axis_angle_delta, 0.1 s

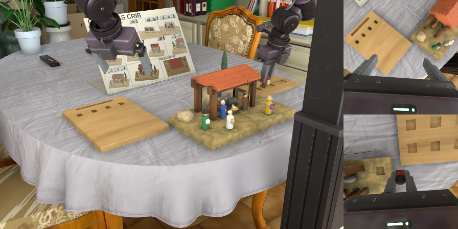R 263 -206 855, 26 0 -97, -1 -100 -1, 19. L 278 317 991, 30 -44 -85, -83 -56 0, 110. Base. Camera -487 718 1252, 74 -52 -42, -58 -81 -2

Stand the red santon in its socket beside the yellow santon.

right position: -3.8 3.1 0.5; rotation: 0.04 -0.89 0.46 0.1; gripper: 0.0
left position: 0.0 0.0 0.0
base: 0.0 0.0 0.0
